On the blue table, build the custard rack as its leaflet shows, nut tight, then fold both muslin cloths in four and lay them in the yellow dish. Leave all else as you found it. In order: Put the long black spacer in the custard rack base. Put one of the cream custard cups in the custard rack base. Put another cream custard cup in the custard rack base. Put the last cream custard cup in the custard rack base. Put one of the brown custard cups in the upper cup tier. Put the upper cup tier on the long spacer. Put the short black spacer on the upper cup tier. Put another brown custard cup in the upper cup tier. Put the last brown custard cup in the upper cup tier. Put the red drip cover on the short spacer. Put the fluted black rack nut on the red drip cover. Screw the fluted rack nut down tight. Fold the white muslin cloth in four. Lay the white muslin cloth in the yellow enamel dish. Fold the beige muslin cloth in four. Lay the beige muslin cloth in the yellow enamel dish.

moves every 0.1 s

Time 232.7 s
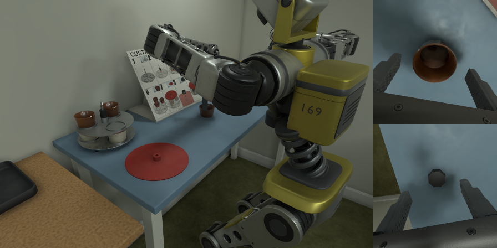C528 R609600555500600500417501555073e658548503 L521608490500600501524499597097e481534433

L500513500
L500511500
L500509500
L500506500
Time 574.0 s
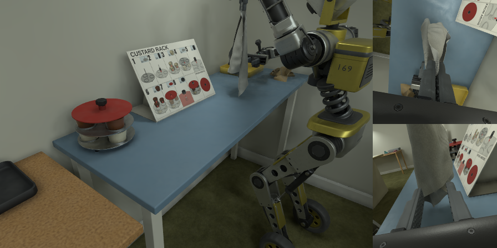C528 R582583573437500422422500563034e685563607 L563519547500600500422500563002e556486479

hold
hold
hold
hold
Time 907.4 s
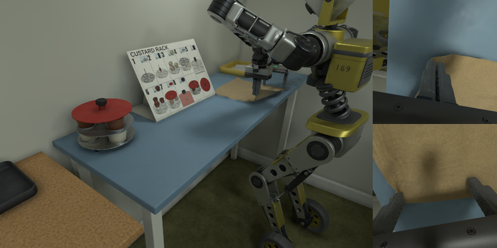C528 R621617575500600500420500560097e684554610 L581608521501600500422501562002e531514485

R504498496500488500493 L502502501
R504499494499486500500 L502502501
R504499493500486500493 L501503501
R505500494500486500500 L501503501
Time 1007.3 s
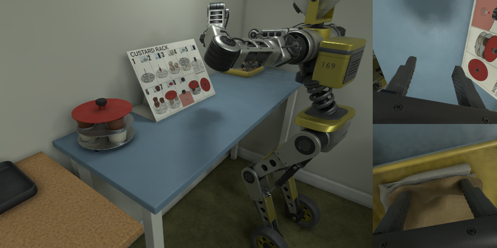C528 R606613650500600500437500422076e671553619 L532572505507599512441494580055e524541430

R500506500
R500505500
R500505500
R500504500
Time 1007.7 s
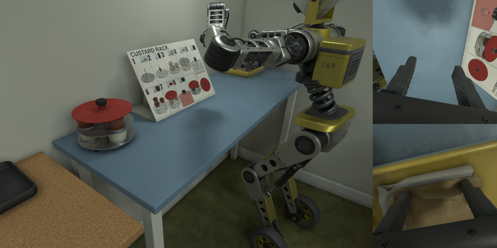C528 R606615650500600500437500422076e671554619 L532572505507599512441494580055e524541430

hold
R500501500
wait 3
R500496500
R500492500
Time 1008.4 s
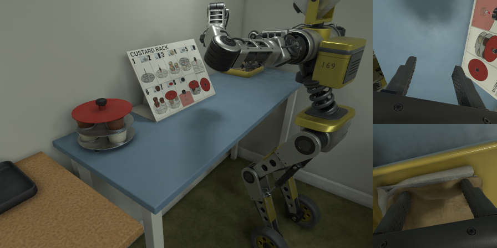C528 R606615650500600500437500422076e671554619 L532572505507599512441494580055e524541430

R500488500
R500486500500500501500
R500484501
R500484501
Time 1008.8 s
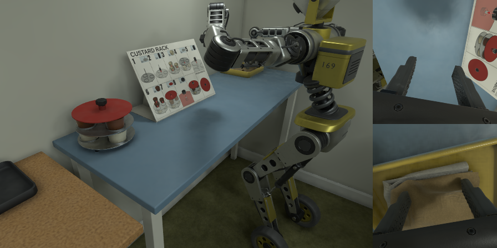C528 R606610650500600500437500422076e672551619 L532572505507599512441494580055e524541430

R500486500
R500488500
R500491500
R500495500
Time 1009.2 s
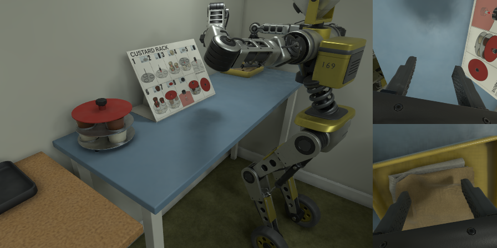C528 R606604650499600500437500422076e672549619 L532572505507599512441494580055e524541430

R500497500
R500499500
hold
hold
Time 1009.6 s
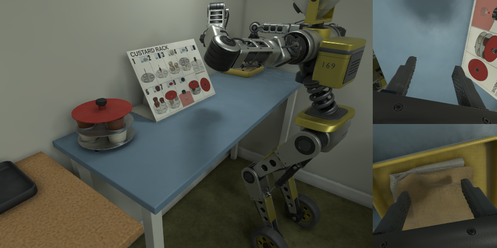C528 R606603650499600500437500422076e672549619 L532572505507599512441494580055e524541430

R499494498500505500504
R498487496500509500511
R497481495500513500500
R497478494500515499504
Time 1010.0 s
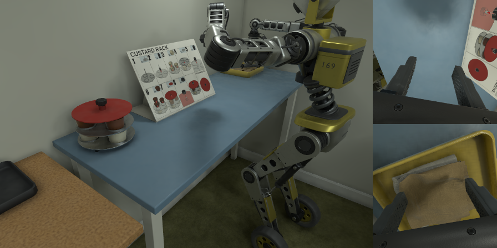C528 R605597648500600500426500433091e672547619 L532572505507599512441494580055e524541430

R496479493500516499500
R495482493500517500500
R496486495500517500500
R496488495500516500505
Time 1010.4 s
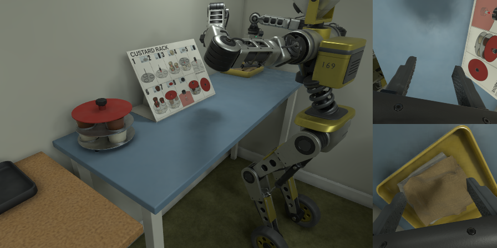C528 R604589646500600500411500454096e670544619 L532572505507599512441494580055e524541430

R495490495500516500500
R494490495500516500500e496491499
R494489495500516500500e496492499
R495489494500516500504e494495500
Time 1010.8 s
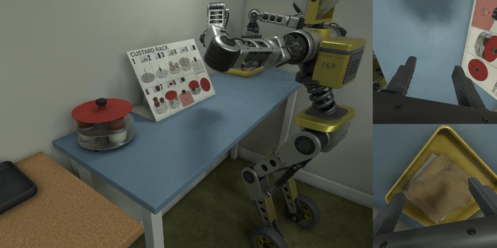C528 R601584643500600501403500477100e668541619 L531572505507599512441494580055e524541430

R495490494500517500500e494495500
R495490495500517500500
R495490495500516500500
R495490495500516500504
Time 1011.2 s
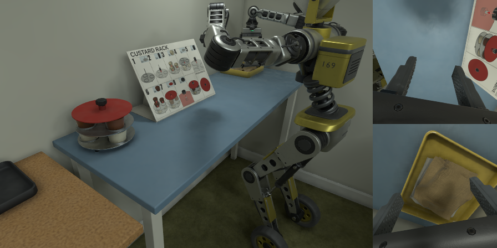C528 R599580641500600501400500502104e666539619 L532572505507599512441494580055e524541430

R494489494500516500500
R494489494500516500500
R494490495500516500500
R495490495500516500504
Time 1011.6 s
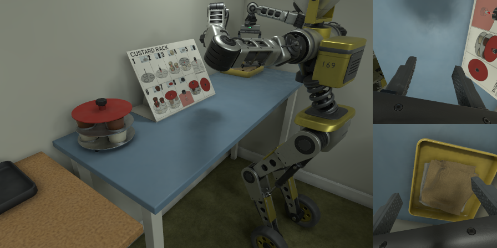C528 R596575638501600500404500527108e664537619 L532572505507599512441494580055e524541430

R495489494500516500500
R495489494500516501500
R495491495500515501500
R496492496500513500500
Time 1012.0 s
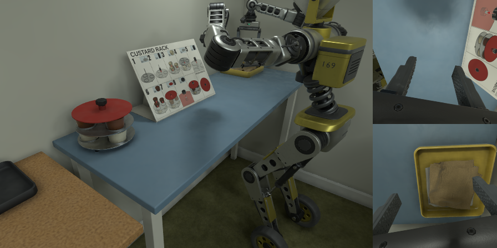C528 R594571636500600500413500549108e662535618 L532572505507599512441494580055e524541430

R497494497500509500500
R498496498500506500500
hold
R499500500500501500500
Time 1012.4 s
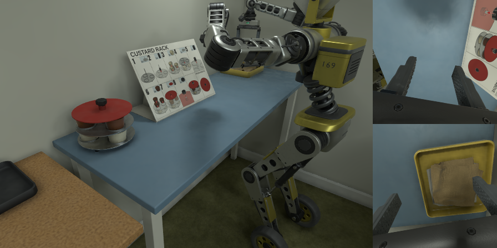C528 R593569635500600500417500556108e661534618 L532572505507599512441494580055e524541430

hold
R500500500
R501500499
R505499491500498500500
R510498481500495500500e513498501
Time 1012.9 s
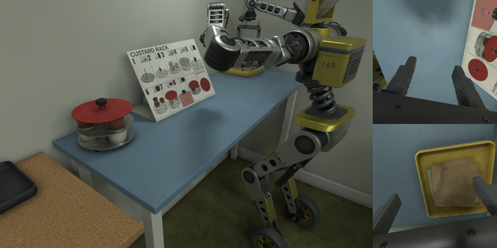C528 R594569634500600500417500555108e662534618 L531572505507599512441494580055e524541430

R515497471500492500500e522490499
R518497464499491500500e523491499
R519497462499491499500e520495499
R519497463499491499500e517498499
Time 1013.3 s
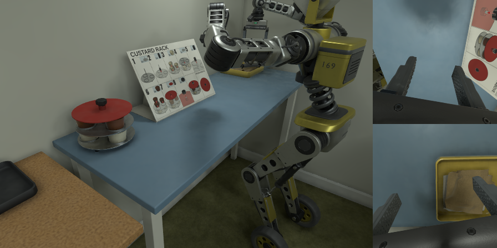C528 R601568619500600500410500544108e671531617 L532572505507599512441494580055e524541430

R517497466499492500500
R515497471500493500500
R511497478500494500500
R507498485499496500500
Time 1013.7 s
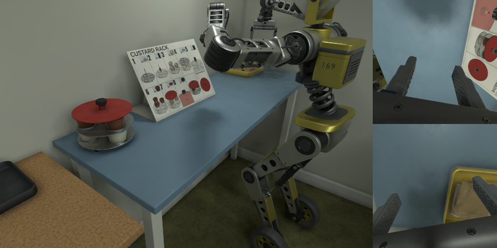C528 R607567606500600501406500534108e676530617 L532572505507599512441494580055e524541430

R504500492
hold
R500500500
hold
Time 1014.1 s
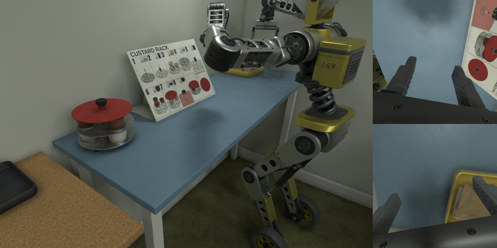C528 R608567604500600500405500532108e677531617 L532572505507599512441494580055e524541430

hold
hold
hold
hold
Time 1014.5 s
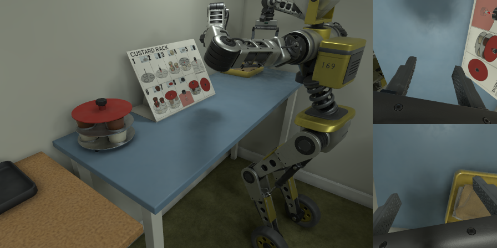C528 R608567604500600500405500532108e677531617 L532572505507599512441494580055e524541430

hold
hold
hold
hold
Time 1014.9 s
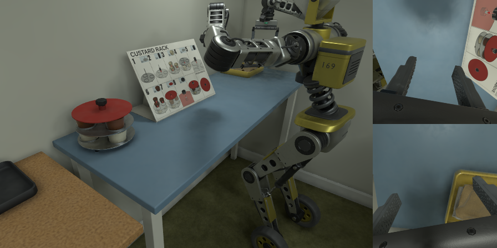C528 R608567604500600500405500532108e677531617 L532572505507599512441494580055e524541430

done
